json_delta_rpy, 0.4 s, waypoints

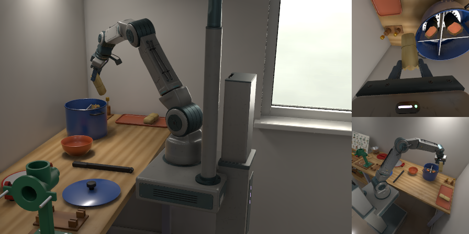R 638 -369 1130, 45 -23 -86, -4 96 -28, 45. Base. Camera -390 1454 1590, 30 -90 -31, -95 -32 1

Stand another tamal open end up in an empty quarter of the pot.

{"arm": {"position": {"x": 37.8, "y": 44.4, "z": 10.0}, "rotation": {"roll": 10.9, "pitch": -12.2, "yaw": -25.6}, "grip": 0.32}}
